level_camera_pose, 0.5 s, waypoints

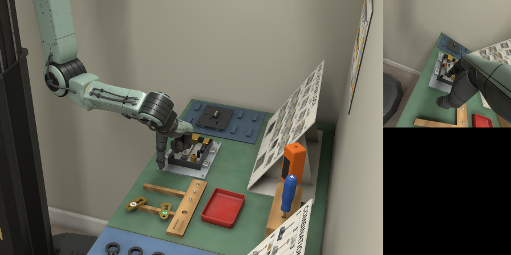R -32 831 1213, -5 100 4, 48 -2 88, 46, tips 19 12 149, 19 100 150, 8 53 89, -13 48 80. Base. Camera 899, 2 52 86, 100 -4 0
R492708553495600504548498588046t500500500i500500500m500500500r500500500 B500500500

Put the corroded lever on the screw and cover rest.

R504710577495600505529496596046
